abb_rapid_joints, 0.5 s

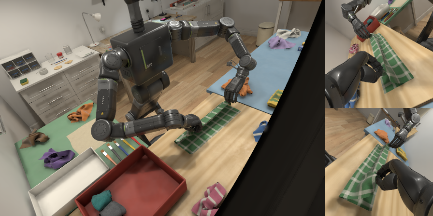R joints 41 42 -54 105 85 -64 -46, 380 -86 891, 0 10 -99, 0 99 10, 0, tips 16 46 121, 21 60 125, 4 59 125, -13 54 122, -28 55 109. L joints 74 61 -98 94 126 -53 -82, 401 229 892, 0 -10 -99, 7 99 -10, 0, tips 16 -46 121, 21 -59 126, 4 -55 125, -12 -51 122, -28 -54 109. Torso joints 358. Base. Camera 843 -561 1619, -63 44 -64, 68 72 -17
T_ROB_R: MoveAbsJ [40.5,41.9,-54.2,104.9,85.2,-64.2,-45.9], vmax, fine, tool0;
T_ROB_R: g_MoveTo 0.0;
T_ROB_R: Set_thumb [16.2,46.1,121.4];
T_ROB_R: Set_index [20.6,60.1,125.5];
T_ROB_R: Set_middle [3.6,58.8,125.5];
T_ROB_R: Set_ring [-12.6,53.7,121.8];
T_ROB_R: Set_little [-28.0,55.2,108.7];
T_ROB_L: MoveAbsJ [74.3,60.6,-97.6,93.8,126.1,-53.4,-81.8], vmax, fine, tool0;
T_ROB_L: g_MoveTo 0.0;
T_ROB_L: Set_thumb [15.8,-45.5,121.2];
T_ROB_L: Set_index [20.7,-58.9,125.7];
T_ROB_L: Set_middle [4.5,-55.5,124.8];
T_ROB_L: Set_ring [-12.4,-50.9,121.6];
T_ROB_L: Set_little [-28.0,-53.7,109.1];
Set_torso [357.9];
Set_base [0.0,0.0,0.0];

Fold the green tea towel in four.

T_ROB_R: MoveAbsJ [40.5,39.3,-54.7,97.9,85.8,-63.6,-51.3], vmax, fine, tool0;
T_ROB_R: Set_thumb [17.4,56.2,117.1];
T_ROB_R: Set_index [20.1,49.0,121.2];
T_ROB_R: Set_middle [4.0,53.4,123.4];
T_ROB_R: Set_ring [-12.6,53.6,121.8];
T_ROB_R: Set_little [-27.9,55.6,108.7];
T_ROB_L: MoveAbsJ [71.2,55.9,-96.3,85.8,127.7,-54.3,-85.9], vmax, fine, tool0;
T_ROB_L: g_MoveTo 0.3;
T_ROB_L: Set_thumb [17.6,-57.2,115.8];
T_ROB_L: Set_index [20.0,-45.0,120.5];
T_ROB_L: Set_middle [4.4,-50.6,122.4];
T_ROB_L: Set_ring [-12.4,-51.3,121.6];
T_ROB_L: Set_little [-27.8,-54.3,109.1];
Set_base [-0.1,0.0,0.0];
